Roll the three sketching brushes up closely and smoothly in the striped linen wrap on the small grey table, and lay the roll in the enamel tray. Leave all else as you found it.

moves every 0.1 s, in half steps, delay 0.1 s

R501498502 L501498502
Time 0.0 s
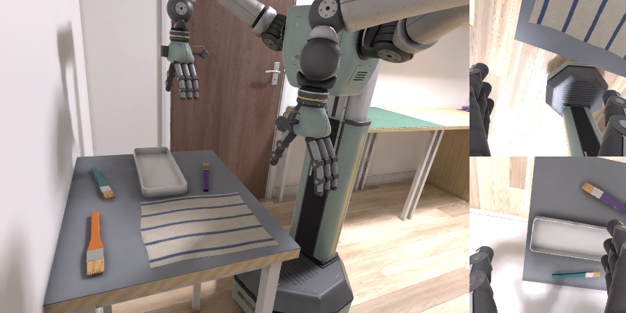C521 R456537480500600500560500420126t500425645i523574647m500574647r477574647e464443551 L538560391500600500440500580126t500576645i523426647m500426647r477426647e607461380

B502502500
B506509499
B511518497
B517527495
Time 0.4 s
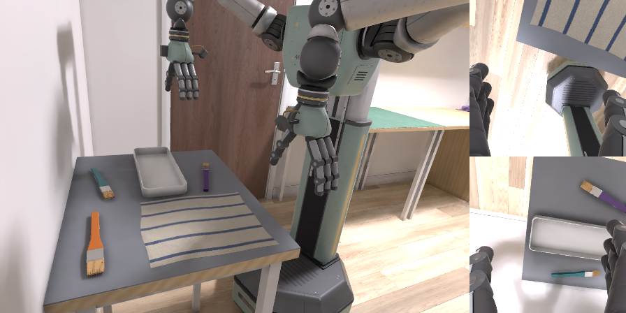C521 R455537478500600499560500420126t500425645i523574647m500574647r477574647e464443549 L538559389500600499440500580126t500576645i523426647m500426647r477426647e607461378

B523535494
B528542494
B531548493
B533552492
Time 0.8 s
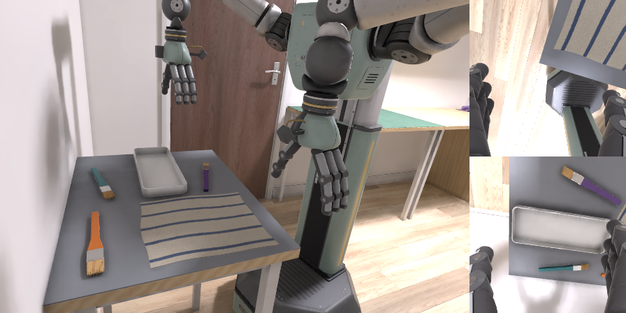C521 R456537460500600500558500419126t500425645i523574647m500574647r477574647e466443534 L537560370500600500441500581126t500576645i523426647m500426647r477426647e605461361

B535555491
R504498501 B537556491
B537556491
B536554491
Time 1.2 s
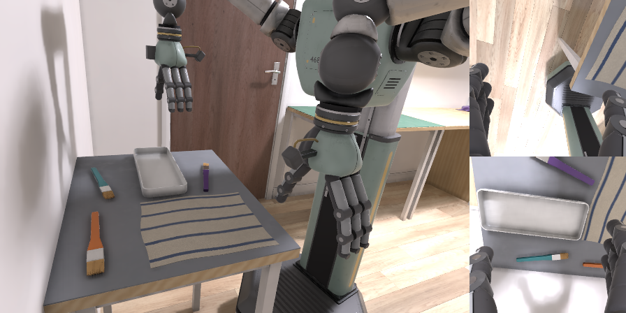C521 R457537436500600500556500417126t500425645i523574647m500574647r477574647e468443509 L535560343500600500443500582126t500576645i523426647m500426647r477426647e603461333

B533551491
B531547492
B527542493
B522535495
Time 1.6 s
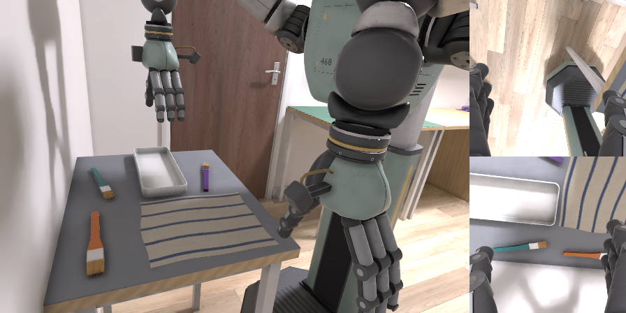C521 R456537413500600500554500416126t500425645i523574647m500574647r477574647e470443486 L533560318500600500446500584126t500576645i523426647m500426647r477426647e600461305

B518528496
B512519497
B506510498
hold
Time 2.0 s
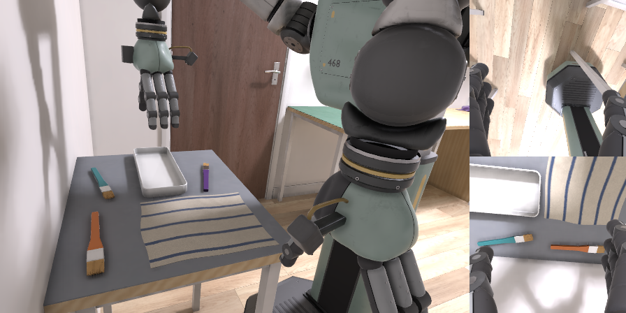C521 R456537401500600500553500415126t500425645i523574647m500574647r477574647e471443473 L531560306500600500446500584126t500576645i523426647m500426647r477426647e599461290

hold
hold
hold
hold
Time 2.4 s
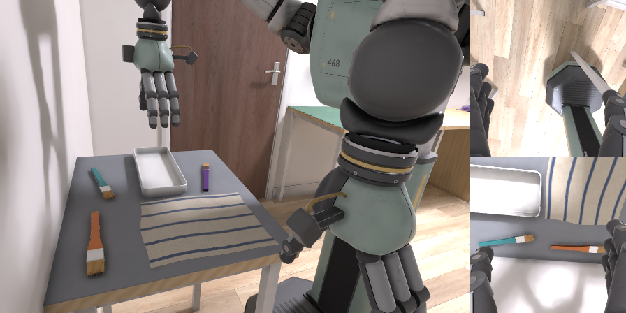C521 R456537402500600500553500415126t500425645i523574647m500574647r477574647e471443472 L531559307500600500447500585126t500576645i523426647m500426647r477426647e598461290

hold
hold
hold
hold
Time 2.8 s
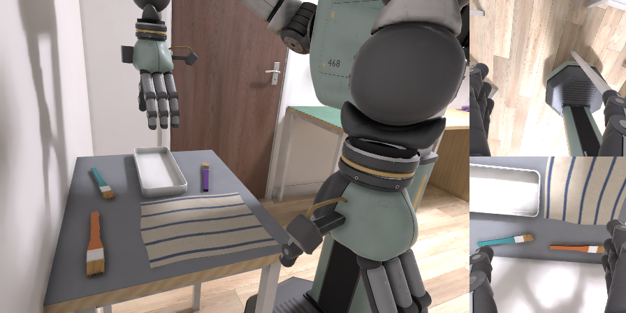C521 R456537401500600500553500415126t500425645i523574647m500574647r477574647e471443472 L531560306500600500446500584126t500576645i523426647m500426647r477426647e598461289

hold
R497510490500490500500t500503500i500497500m500497500r500497500 L498502515500486500500t500496500i500504500m500504500r500504500
R492520481500478500500t500507500i500493500m500493500r500493500 L498504526500472500500t500493500i500507500m500507500r500507500
R489524478500474500500t500509500i500491500m500491500r500491500 L495506531500468500500t500490500i500509500m500509500r500509500
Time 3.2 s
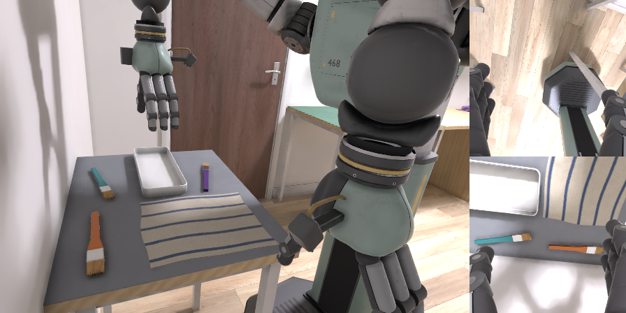C521 R456538400500600500557500418126t500427645i523571647m500571647r477571647e471443471 L531560308500600500441500581126t500573645i523429647m500429647r477429647e598461289

R488524476500472500500t500510500i500490500m500490500r500490500 L495506533500468500500t500490500i500510500m500510500r500510500
R490524476500472500500t500509500i500490500m500490500r500490500 L498504534500468500500t500491500i500510500m500510500r500510500
R491524478498472501500t500508499i500490499m500490499r500490499 L497504532500468500500t500492500i500510500m500510500r500510500
R491524478497474499500t500506499i500489499m500489499r500489499 L497504532500468500500t500494500i500511500m500511500r500511500
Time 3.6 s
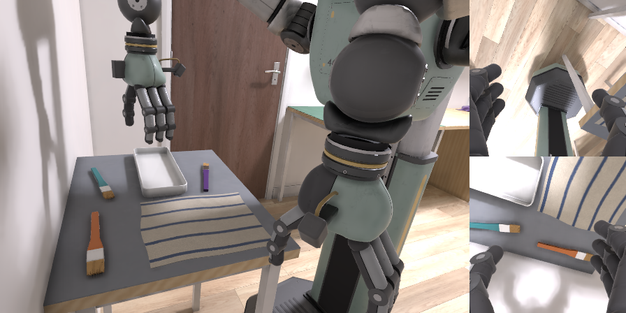C521 R453544395500600500573500432103t500438646i523559647m500559647r477559647e470445463 L530562315500600500423500564103t500562646i523441647m500441647r477441647e595462290

R488524476500474500500t500506500i500489500m500489500r500489500 L495506533500468500500t500494500i500511500m500511500r500511500
R488524476500472500500t500507500i500489500m500489500r500489500 L495506533500468500500t500493500i500511500m500511500r500511500
R490524476498472501500t500508499i500489500m500489500r500489500e494526468 L497506532500468500500t500492499i500511500m500511500r500511500
R491524478498474501500t500509500i500489500m500489500r500489500e495528470 L497504530500468500500t500492499i500511500m500511500r500511500
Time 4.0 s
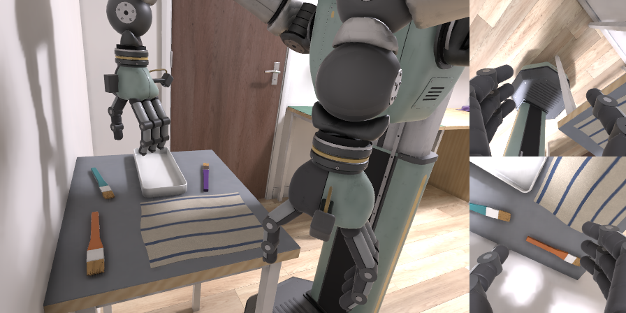C521 R450550389501600500586500449082t500445645i523545646m500545646r477545646e469448457 L529563321500600500410500543083t500555646i523455647m500455647r477455647e590464290

R489524478500472500500t500510500i500489500m500489500r500489500e500522465 L495504533500468500500t500491500i500505500m500505500r500505500e477500507
R488524476500472500500t500510500i500488500m500488500r500488500 L495504533500468500500t500490500i500504500m500504500r500504500
R490522476498474501500t500510500i500495500m500495500r500495500e499526463 L497506532500468500500t500490500
R490524476498474501500t500510500i500495500m500495500r500495500e497532470 L497506530500468500500t500501500i500501500m500501500r500501500
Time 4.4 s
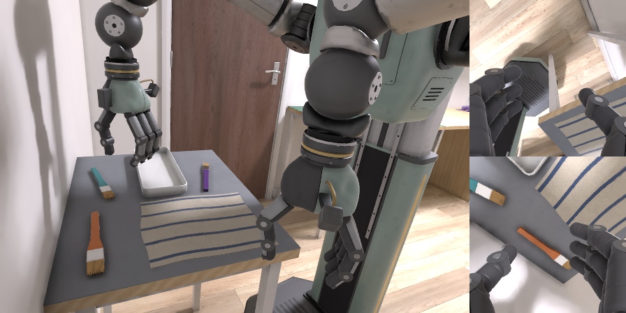C521 R447555384501600500595499467059t500455645i523532647m500532647r477532647e469453450 L528565328500600500402500520065t500545645i523462647m500462647r477462647e586464292

R488524476498472501500t500510500e500530466 L495506531500468500500t500493499i500506499m500506499r500506499
R489524478500472500500i500499500m500499500r500499500 L495504533500468500500t500499500i500501500m500501500r500501500
R490524476500472500500t500508498i500495499m500495499r500495499e505526463 L495504533500468500500t500495500
R490524476498472501500t500501500i500499500m500499500r500499500e502534466 L497506532500468500500t500493499i500502500m500502500r500502500
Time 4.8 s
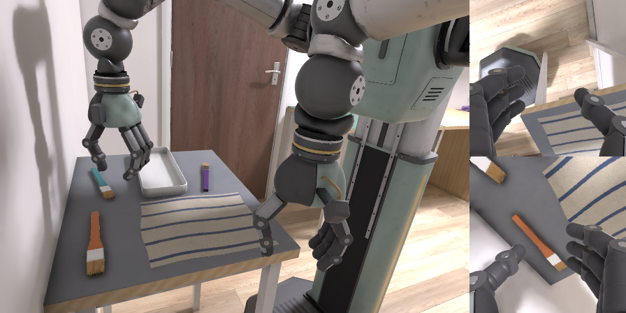C521 R445561378501600500599499488046t500465645i523529647m500529647r477529647e469458444 L527566335500600500400500496058t500541645i523465647m500465647r477465647e581465293

R488524476498474501500t500503500e505532463 L497506532501468502500t500497500i500499500m500499500r500499500
R488524476500474500500t500507499i500497500m500497500r500497500e511526461 L495504533501468502500
R491524478500474500500t500517496i500492498m500492498r500492498e511530461 L497504532500470500500
R491524478500472500500t500501500i500501500m500501500r500501500e510536464 L497506532500478500500
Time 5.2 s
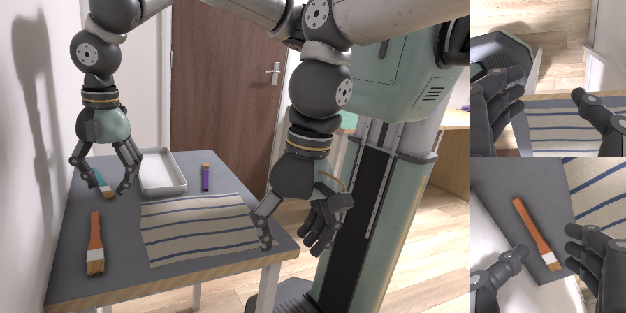C521 R442566372501600500600499508038t500471644i523526646m500526646r477526646e470464437 L526568341500600500404500472055t500537645i523465647m500465647r477465647e576467295

R489526478498472501500e512534463 L495506533500486500500
R491526478498474501500e513538462 L496504522
R492526480500474500500e515540462
R492528481500474500500e517544461 L503498501
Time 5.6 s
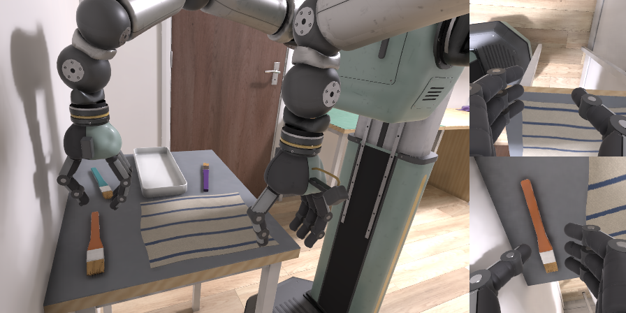C521 R440572367502600501596498529039t500471644i523528646m500528646r477528646e472471430 L525569347500600500407500463056t500538645i523464647m500464647r477464647e571468297

R492530481498476501500e517544466
R496532489498486501500e515540474
R499530496
R500518500
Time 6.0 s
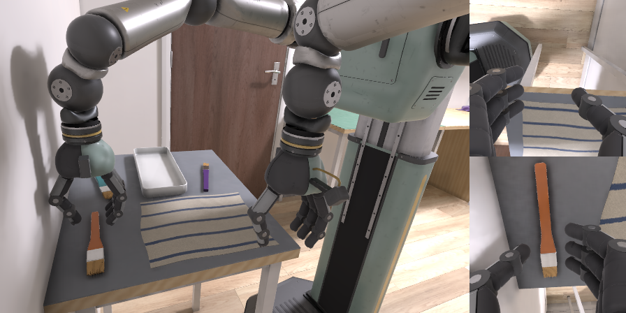C521 R438579364502600501591498542040t500470644i523528646m500528646r477528646e475479423 L525569346500600500407500463056t500538645i523464647m500464647r477464647e571468297

hold
hold
hold
hold
hold
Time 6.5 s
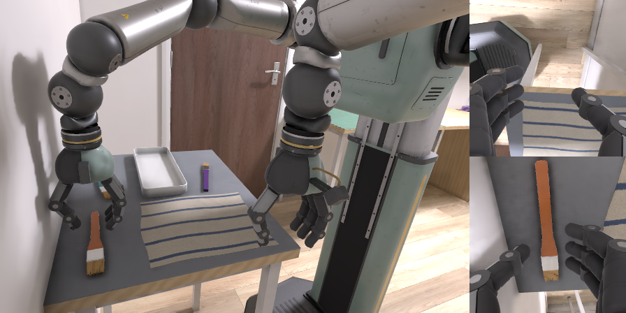C521 R438581363501600500591499541040t500470644i523528646m500528646r477528646e476481422 L525569346500600500407500463056t500538645i523464647m500464647r477464647e571468297

R502498506 L501498504
R504498507
R504496505
hold
hold
